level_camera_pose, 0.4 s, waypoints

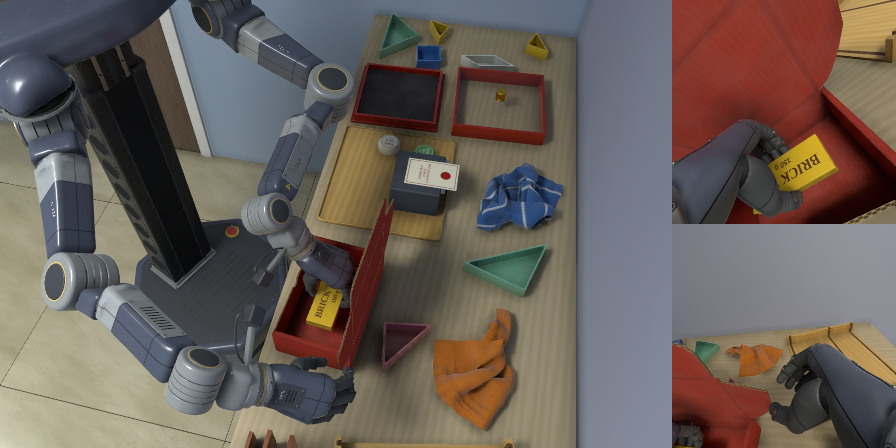R -28 873 358, 34 74 58, 86 0 -51, 26, tips 15 26 124, 21 67 125, 4 67 126, -12 68 122, -28 70 109. L -36 1002 559, 0 100 0, -95 0 30, 47, tips 14 -12 125, 21 -74 125, 4 -74 125, -13 -74 122, -27 -71 109. Base. Camera 1863, -2 81 59, 100 3 0
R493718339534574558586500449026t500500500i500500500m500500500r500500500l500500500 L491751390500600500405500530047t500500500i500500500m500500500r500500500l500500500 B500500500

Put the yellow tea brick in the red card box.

Rt500500501m500499499 L491761390500600500405500530032t500489499i500505499m500503500r500501500
